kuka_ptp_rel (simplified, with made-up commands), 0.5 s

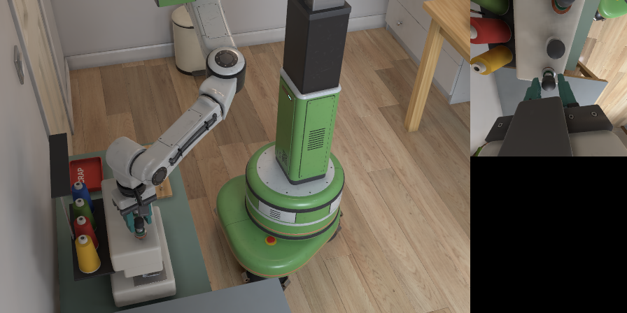R joints -95 76 93 60 -79 -80 108, 623 515 1010, 0 0 -100, -96 -26 0, 36. Torso joints 594. Base. Camera 709 1486 2128, -24 -69 -69, -94 33 0

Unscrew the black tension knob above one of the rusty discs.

PTP_REL {A1 0.04, A2 0.03, A3 -0.04, A4 -0.07, A5 -0.02, A6 -0.06, A7 0.05}
GRIP(0.4)
